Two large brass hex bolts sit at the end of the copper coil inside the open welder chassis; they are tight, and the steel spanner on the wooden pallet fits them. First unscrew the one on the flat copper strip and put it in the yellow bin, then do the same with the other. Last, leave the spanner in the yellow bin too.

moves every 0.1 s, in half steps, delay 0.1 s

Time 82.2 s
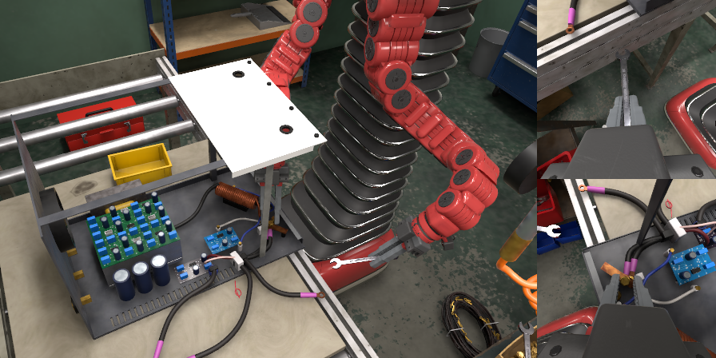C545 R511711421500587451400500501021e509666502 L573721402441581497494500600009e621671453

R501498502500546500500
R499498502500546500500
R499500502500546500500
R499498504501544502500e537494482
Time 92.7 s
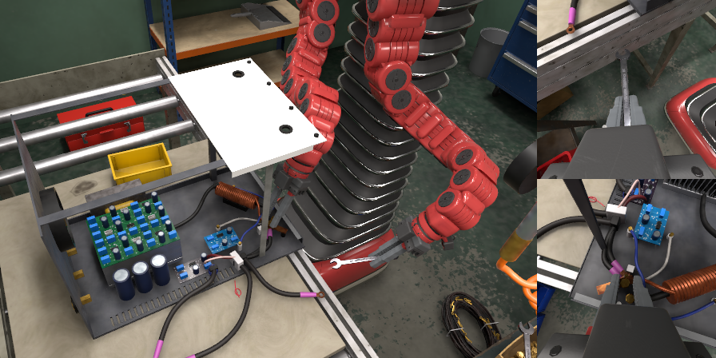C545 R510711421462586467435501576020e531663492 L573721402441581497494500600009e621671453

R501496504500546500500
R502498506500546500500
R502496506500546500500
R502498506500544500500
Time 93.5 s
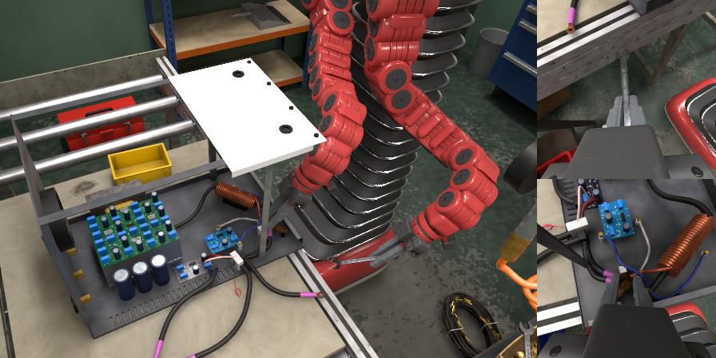C545 R509712422450587495490500600021e549645473 L573721402441581497494500600009e621671453

R505494503498526499500
R501492502
hold
R501496504500500500500
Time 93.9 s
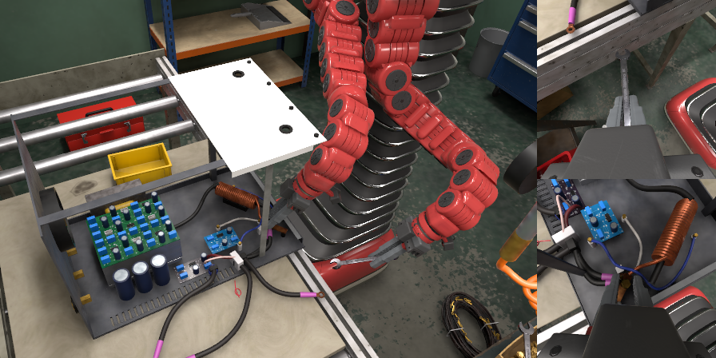C545 R510711422450587502505501600021e550641469 L573721402441581497494500600009e621671453

hold
hold
R501498502502500499500
R502498499
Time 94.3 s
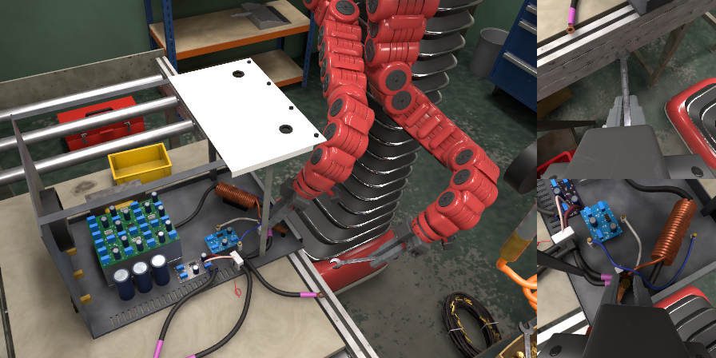C545 R510711422450587502505501600021e550640469 L573721402441581497494500600009e621671453

hold
hold
R499498504
R499498504500500500479
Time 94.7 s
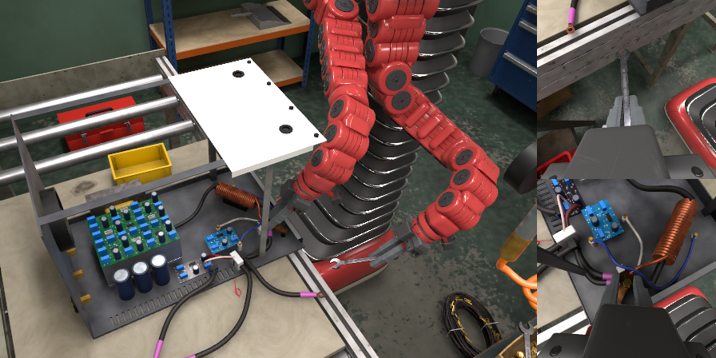C545 R510711422450587503505500600021e550638468 L573721402441581497494500600009e621671453

hold
hold
hold
hold
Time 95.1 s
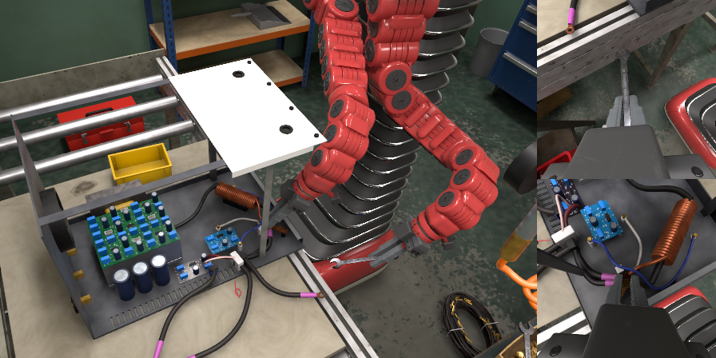C545 R510711422450587503505500600012e550638467 L573721402441581497494500600009e621671453

R499498502500492500500e494528516
R501498504500484500500e495546528
R499498502498478501500
R499500502499472502500
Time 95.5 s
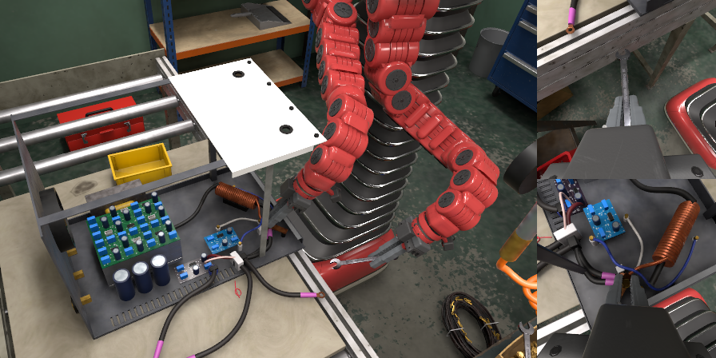C545 R510711422451587500500499600012e549642470 L573721402441581497494500600009e621671453

R498500501501466502500
R498500501500460500500
R500502500500456500500
R500502500500454500500
